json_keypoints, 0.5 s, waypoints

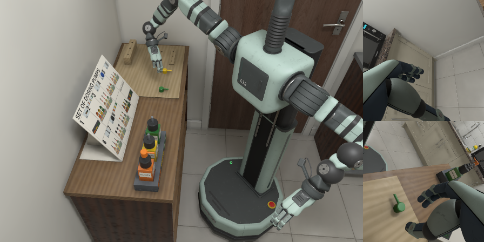R 242 -530 130, 0 0 -100, 30 95 0, 38, tips 12 14 104, 20 65 105, 6 65 105, -8 34 55. L 341 418 193, 1 1 -100, -100 5 -1, 81, tips 13 10 103, 18 -89 104, 3 -89 105, -11 -90 102. Base. Camera 849 584 1067, -38 -57 -73, -83 56 0
{"right": {"points": [241.5, -530.3, 250.5, 232.8, -557.6, 130.4, 250.3, -502.1, 130.6], "thumb": [12.3, 14.1, 104.0], "index": [20.3, 65.2, 105.1], "middle": [5.6, 64.7, 105.0], "ring": [-8.4, 33.9, 55.2]}, "left": {"points": [339.9, 416.9, 312.8, 290.7, 420.5, 192.4, 391.1, 415.3, 193.2], "thumb": [12.6, 10.3, 103.3], "index": [17.7, -89.0, 104.3], "middle": [3.3, -89.5, 105.3], "ring": [-10.6, -90.1, 102.1]}, "base": [0.0, 0.0, 0.000]}

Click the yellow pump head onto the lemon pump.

{"right": {"points": [153.7, -617.3, 183.0, 146.2, -645.2, 63.0, 161.0, -588.7, 63.1], "thumb": [12.3, 13.8, 104.0], "index": [20.2, 64.5, 105.1], "ring": [-8.4, 33.4, 54.8]}, "left": {"points": [339.6, 416.2, 313.2, 290.3, 419.9, 192.8, 390.8, 414.7, 193.5]}}
